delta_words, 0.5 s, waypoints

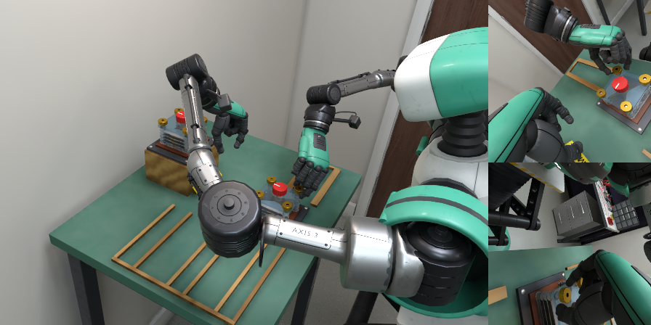R 182 626 813, -36 93 -9, 17 -3 -98, 17, tips 15 25 124, 15 69 126, 6 44 71, -10 41 63, -22 39 56. L 9 547 850, 0 100 -1, -79 0 -62, 16, tips 14 -25 124, 16 -69 126, 6 -43 74, -10 -40 66, -21 -39 60. Base. Camera 709, 5 57 82, 100 -8 0

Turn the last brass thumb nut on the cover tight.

R left 1 up 2 near 1 tipaway 5 ccw 1 tipright 18 open 1t500500500i500500500m500500503r500499503l500500503 L right 0 close 1t500500499i500500500m500500500r500500500l500500500 B501500500
